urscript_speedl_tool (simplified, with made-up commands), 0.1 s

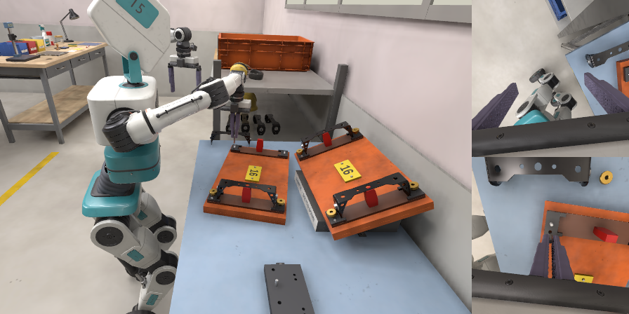R 15 530 1203, 0 100 0, 98 0 -19, 6. L -234 388 1393, 0 100 0, 95 0 -31, 128. Base. Camera 1497, 2 47 88, 100 -4 0

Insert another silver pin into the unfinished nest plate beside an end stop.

right: speedl(in_tool([-0.005, -0.006, 0.044, 0.00, 0.00, 0.00]), a=5)
right: rq_move(255)
left: speedl(in_tool([0.000, 0.000, 0.000, 0.00, 0.00, 0.00]), a=5)
left: rq_move(0)
set_base([0.000, 0.000, 0.00])
